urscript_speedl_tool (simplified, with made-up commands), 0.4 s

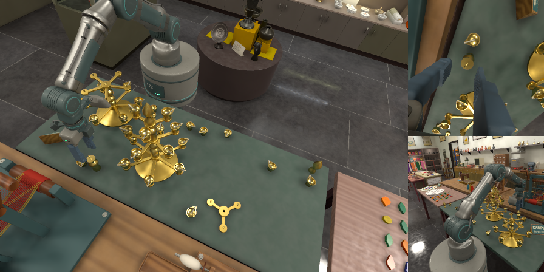R -373 747 463, 0 100 0, 26 0 97, 49. Base. Camera 878, 7 81 59, 100 -9 0

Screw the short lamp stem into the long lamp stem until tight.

speedl(in_tool([0.002, -0.007, 0.063, 0.00, 0.00, 0.00]), a=5)
rq_move(116)
set_base([0.000, 0.000, 0.000])
